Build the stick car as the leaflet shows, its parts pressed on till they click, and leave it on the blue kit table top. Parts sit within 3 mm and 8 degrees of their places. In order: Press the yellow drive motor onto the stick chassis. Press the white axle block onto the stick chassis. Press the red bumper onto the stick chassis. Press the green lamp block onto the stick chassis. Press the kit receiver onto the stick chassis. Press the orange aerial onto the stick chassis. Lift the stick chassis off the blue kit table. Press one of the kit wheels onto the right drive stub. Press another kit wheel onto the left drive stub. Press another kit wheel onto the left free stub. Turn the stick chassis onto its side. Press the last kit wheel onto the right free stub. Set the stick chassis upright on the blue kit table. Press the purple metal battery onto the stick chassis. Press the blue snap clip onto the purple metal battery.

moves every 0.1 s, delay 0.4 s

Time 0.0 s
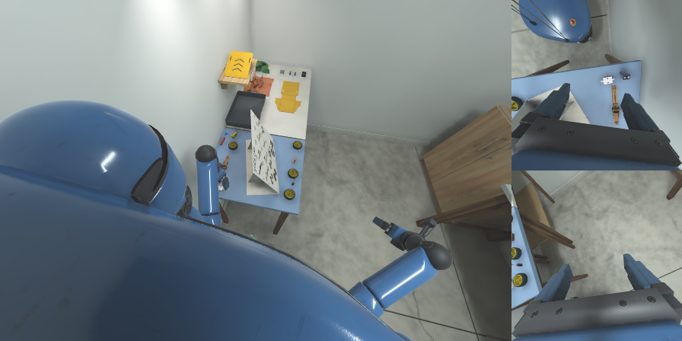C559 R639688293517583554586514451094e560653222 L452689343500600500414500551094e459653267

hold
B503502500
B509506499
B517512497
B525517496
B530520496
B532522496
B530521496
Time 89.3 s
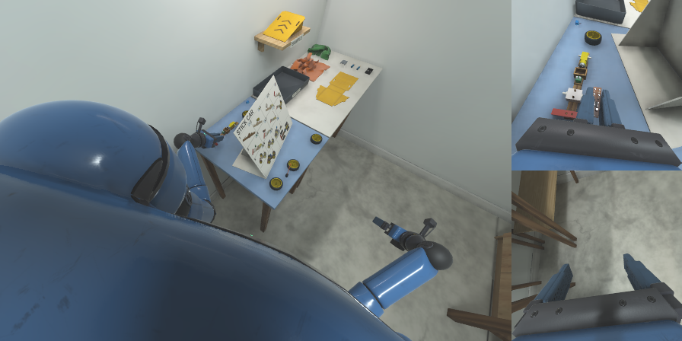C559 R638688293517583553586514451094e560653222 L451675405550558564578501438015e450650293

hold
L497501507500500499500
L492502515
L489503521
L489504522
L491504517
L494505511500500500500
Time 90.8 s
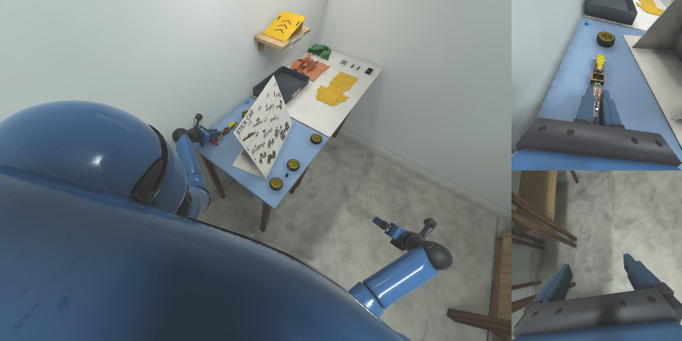C559 R638688293517583554586514451094e560653222 L445680416551557564578500438015e445646305

L500504500
L500505500
L500508500
L500510500
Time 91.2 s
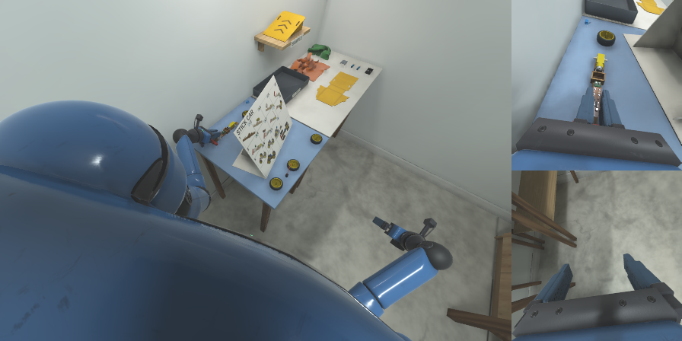C559 R638688293517583553586514451094e560653222 L445680416551557564578500438015e445646305

L500512500
hold
hold
L500509500
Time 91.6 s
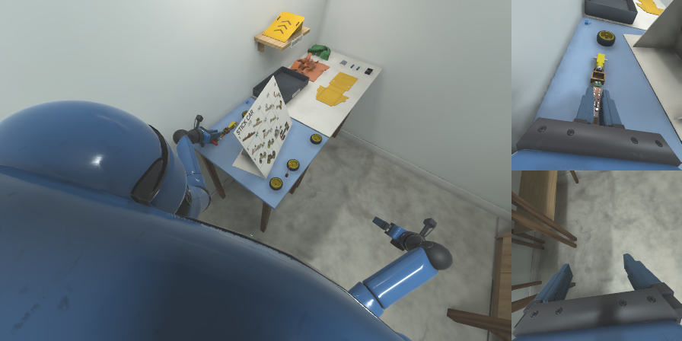C559 R638688293517583554586514451094e560653223 L445681417551556565578500438015e445646306

L500506500
L500503500
L500501500498500500513
L500500499499500500500
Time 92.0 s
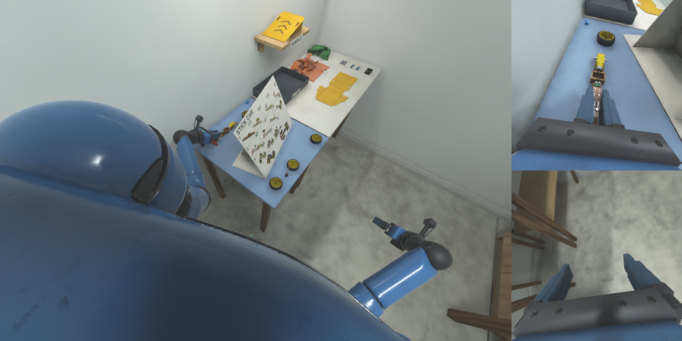C559 R638689293517583554586514451094e560653223 L445681417552556565578501438015e445646306

hold
hold
L500500500
hold
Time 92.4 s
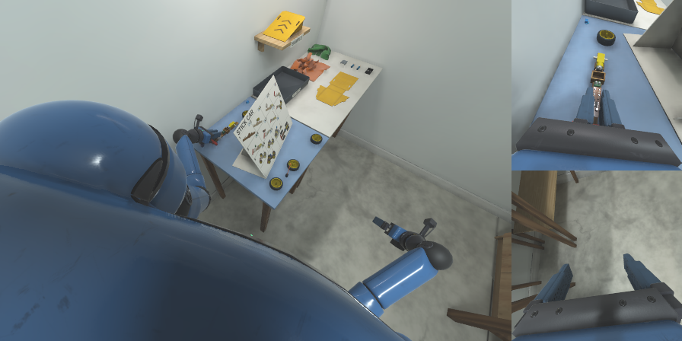C559 R638688293517583553586514451094e560653222 L445681416552557564578499437015e445646305

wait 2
L499491499
L499481497500500500513
L504471496
L511464495500501500500
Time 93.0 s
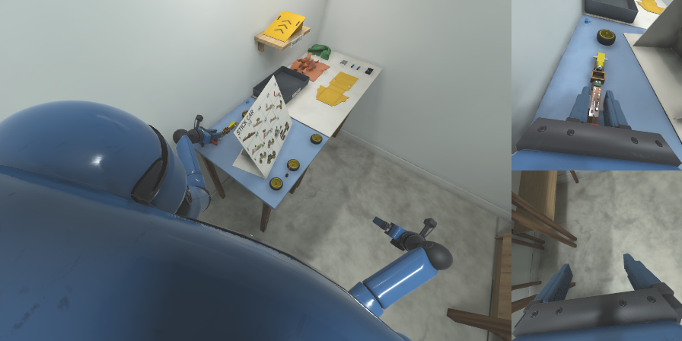C559 R638688293517583553586514451094e560653222 L445681416551557564578500438028e445646305

L518459494
L523457494499502500500
L525456494
L525455494500502500500
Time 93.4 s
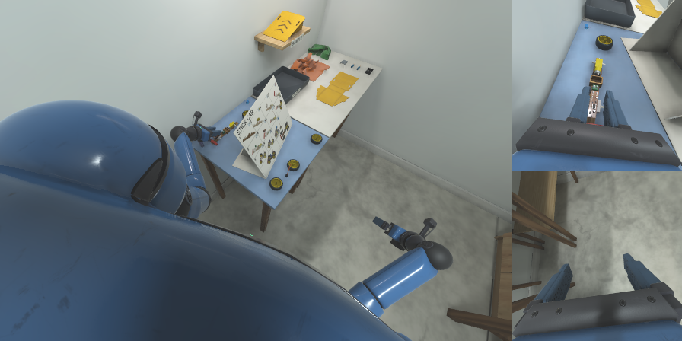C559 R639688293517583553586514451094e560653222 L446671415551557564578500438040e446647304

L525455494500502500500
L525455494499502499500
L525456494499502499500
L524456494
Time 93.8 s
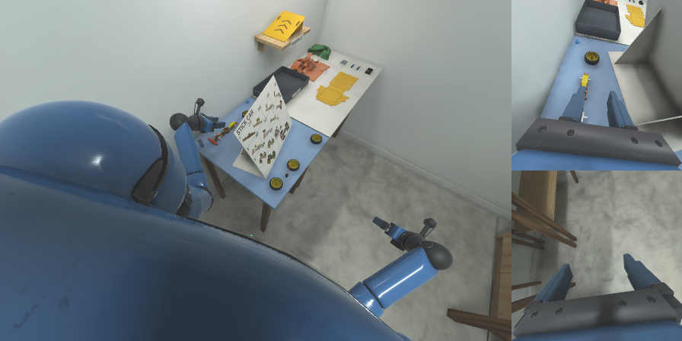C559 R638688293517583553586514451094e560653222 L455654413552558563577499436041e448647304

L524455494500502500500
L526457492499503500500
L531464488
L536474482499502500500
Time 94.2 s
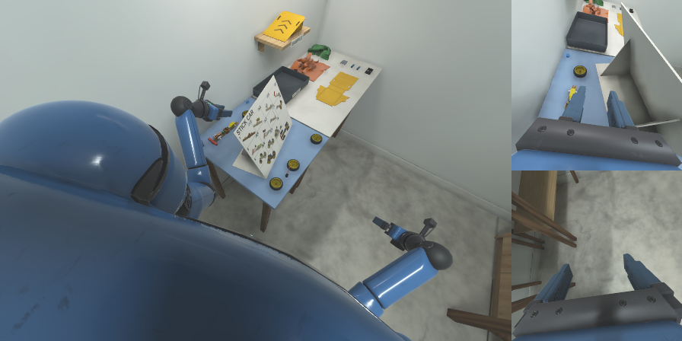C559 R638688293517583553586514451094e560653222 L467632410554558561575499434041e450644312

L539489476500503500500
L540503472500503500500
L541510470499502500500
L540513470499502500500
